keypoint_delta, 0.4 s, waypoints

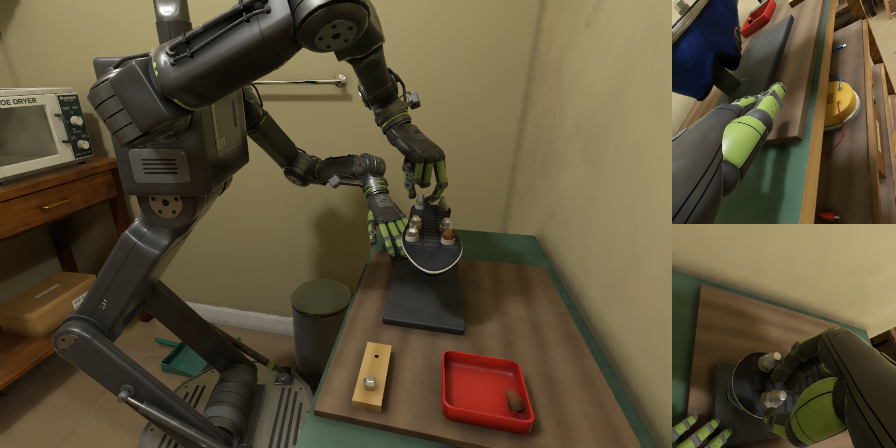R 166 225 695, 0 100 0, 72 0 -70, 25, tips 15 27 124, 24 67 125, 6 67 125, -10 41 63, -22 39 56. L 106 404 806, 5 99 -15, -26 16 95, 29, tips 56 -104 74, 27 -140 101, 4 -154 102, -18 -145 97, -40 -123 85. Base. Camera 400, -1 38 93, 100 2 0

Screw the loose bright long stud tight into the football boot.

R499501498483499462516499539t500501500i500501500m501500501r500500502l501500503 L501511495496498503488507531t500500500i500497496m500523519r500500500l500500500 B500500500
